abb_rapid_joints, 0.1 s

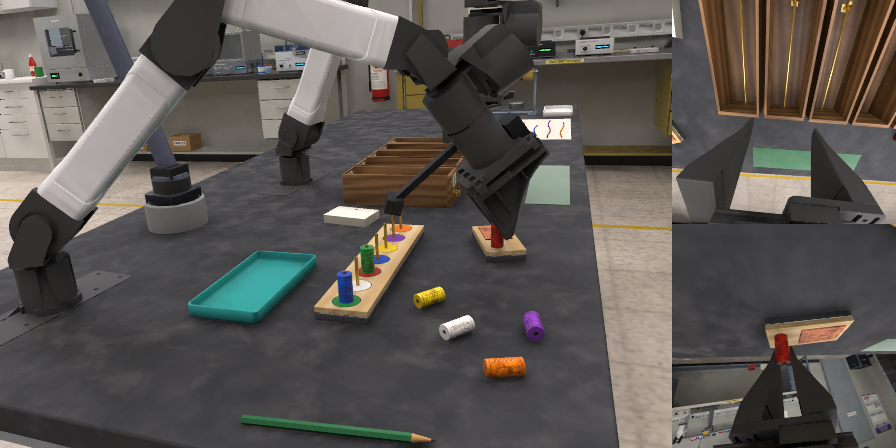R joints 31 46 64 35 88 -1, 541 -3 39, 48 33 -81, -55 84 1, 15. L joints 1 26 76 80 90 0, 398 294 108, -2 0 -100, 2 100 0, 75. Camera 672 -710 287, -44 84 -31, 90 44 -7
T_ROB_R: MoveAbsJ [31.3,45.7,64.1,34.8,88.4,-1.0], vmax, fine, tool0;
T_ROB_R: g_MoveTo 14.9;
T_ROB_L: MoveAbsJ [0.9,25.9,75.8,79.6,89.8,-0.1], vmax, fine, tool0;
T_ROB_L: g_MoveTo 75.0;

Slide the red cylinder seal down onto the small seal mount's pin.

T_ROB_R: MoveAbsJ [31.3,45.7,64.4,34.2,88.4,-1.0], vmax, fine, tool0;
T_ROB_R: g_MoveTo 33.9;
